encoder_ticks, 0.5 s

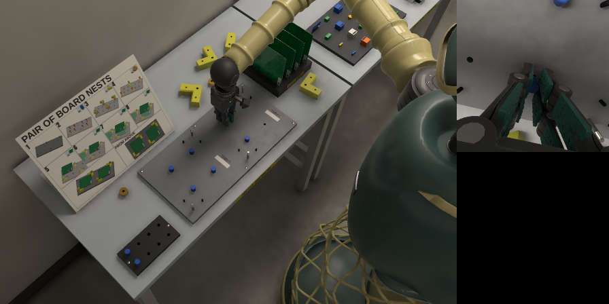R joints 93 60 72 121 -97 -76 90, 617 -262 33, 0 0 -100, 47 88 0, 11. Torso joints 706. Base. Camera 379 590 1317, 13 -49 -86, -97 -26 0
3109,2727,2866,3421,949,1184,3070,11,706,0,0,2048

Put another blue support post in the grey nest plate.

3103,2724,2857,3418,939,1196,3072,7,706,0,0,2048
